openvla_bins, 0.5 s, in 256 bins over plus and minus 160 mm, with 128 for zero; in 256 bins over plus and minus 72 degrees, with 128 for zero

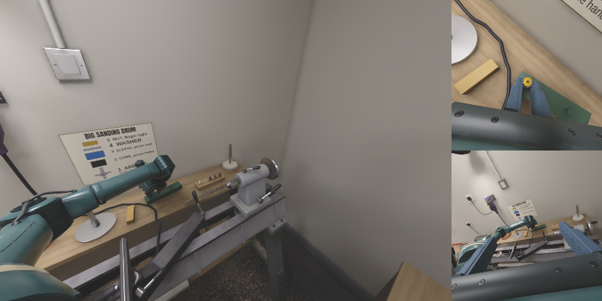R 246 -82 100, -74 -9 66, 67 -15 73, 110. L -337 181 668, -54 61 58, 44 -38 81, 15. Base. Head 18 26. Camera 512, 0 -90 -43

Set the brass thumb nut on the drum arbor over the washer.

128 128 128 128 128 128 255 128 130 129 128 128 128 27 128 128 128 128 128
